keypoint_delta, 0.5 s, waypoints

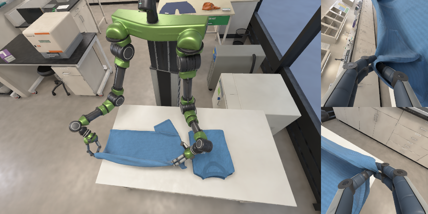R -540 984 290, 19 61 -77, -86 -27 -43, 0, tips 0 -8 145, 12 5 146, -12 4 146. L 14 977 221, -83 36 -42, 15 88 45, 0, tips 0 4 145, 12 -3 147, -12 -3 147. Base. Camera 1960, -6 83 56, 100 8 0

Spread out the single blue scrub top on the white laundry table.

R500506501496499499499495497t500530481i500476486m500477486 L506500498495510527489510534t500470480i500525485m500525484 B500500500
